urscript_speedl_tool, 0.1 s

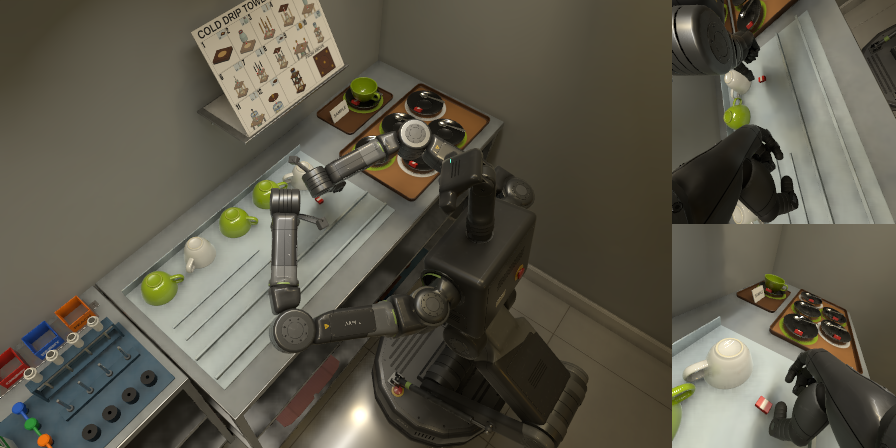R -38 1205 997, -22 96 18, 62 0 78, 17, tips 17 25 106, 17 69 108, 6 43 74, -10 40 66, -21 39 59. L -145 1129 724, -32 87 -37, -21 -44 -87, 13, tips 17 -27 107, 17 -67 108, 6 -43 74, -10 -40 66, -21 -39 60. Base. Camera 1284, 0 81 58, 100 0 0

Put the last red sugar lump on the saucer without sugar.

speedl(in_tool([0.000, 0.000, 0.000, 0.00, 0.00, 0.00]), a=5) # right
rq_move(209) # right
set_thumb([0.000, 0.000, 0.000]) # right
set_index([0.000, 0.000, 0.000]) # right
set_middle([0.000, 0.000, 0.000]) # right
set_ring([0.000, 0.000, 0.000]) # right
set_little([0.000, 0.000, 0.000]) # right
speedl(in_tool([0.000, 0.000, 0.000, 0.00, 0.00, 0.00]), a=5) # left
rq_move(220) # left
set_thumb([0.000, 0.000, 0.000]) # left
set_index([0.000, 0.000, 0.000]) # left
set_middle([0.000, 0.000, 0.000]) # left
set_ring([0.000, 0.000, 0.000]) # left
set_little([0.000, 0.000, 0.000]) # left
set_base([0.000, 0.000, 0.00])
